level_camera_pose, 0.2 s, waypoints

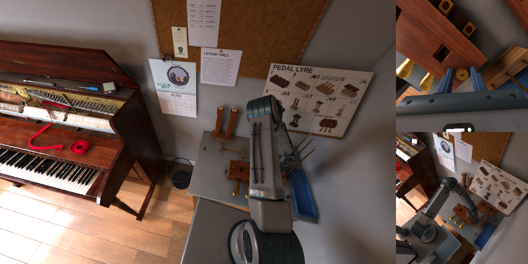R 436 825 370, 0 100 0, 82 1 57, 35. Base. Camera 920, 0 76 65, 100 0 0
R609706343500600500582501557035 B500500500

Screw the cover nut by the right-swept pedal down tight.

R609706342500600499550501587035
